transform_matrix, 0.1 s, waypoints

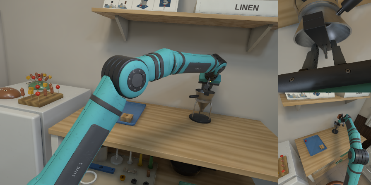R 977 -430 206, 70 6 -72, -9 100 0, 29. Camera -147 -384 439, 91 31 -27, 34 -94 9
matrix: -0.713 -0.089 0.696 0.977 -0.064 0.996 0.062 -0.430 -0.699 0.000 -0.715 0.206; gripper: 0.029

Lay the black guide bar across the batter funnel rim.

matrix: -0.715 -0.089 0.693 0.977 -0.063 0.996 0.063 -0.430 -0.696 0.001 -0.718 0.204; gripper: 0.041
